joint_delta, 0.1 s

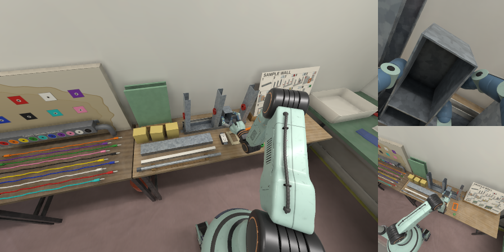R joints 30 63 108 -34 -83 94, 603 -201 109, 99 7 -8, 7 -100 1, 52, tips 0 -48 146, 20 17 144, -21 17 144. Torso joints 311. Base. Head -12 50. Camera 45 194 759, 63 -13 -77, -21 -98 0

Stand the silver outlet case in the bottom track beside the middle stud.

R499517488501494498485t500537490i501475494m500476494 B500500500
